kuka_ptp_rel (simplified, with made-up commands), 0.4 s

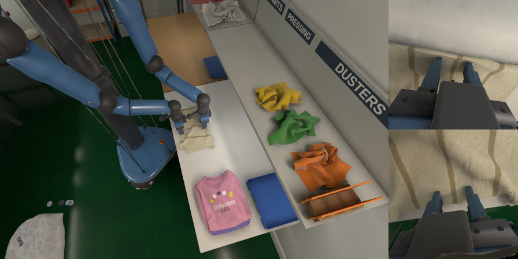R joints -48 18 57 0 -71 -3, 385 125 19, 4 5 -100, 77 -63 0, 47. L joints 3 9 70 0 -78 48, 475 236 19, 0 0 -100, 78 -63 0, 44. Torso joints 831. Base. Camera 830 -283 1002, -33 40 -86, 80 59 -3

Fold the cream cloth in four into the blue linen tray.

L: PTP_REL {A1 0.03, A2 -0.07, A3 0.07, A4 0.07, A5 0.05, A6 0.04}
L: GRIP(44.8)
